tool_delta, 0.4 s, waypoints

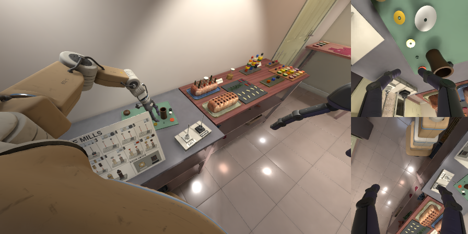R 325 240 148, 0 100 0, -87 0 50, 126, tips 0 -74 146, 0 74 147. L -114 574 512, 37 93 -1, 3 0 100, 37, tips 0 27 146, 0 -27 147. Base. Head 30 48. Camera 679, 0 75 67, 100 0 0

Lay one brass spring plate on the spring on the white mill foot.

R500500500 L551507532508500521499t500499500i500500500 B500500500
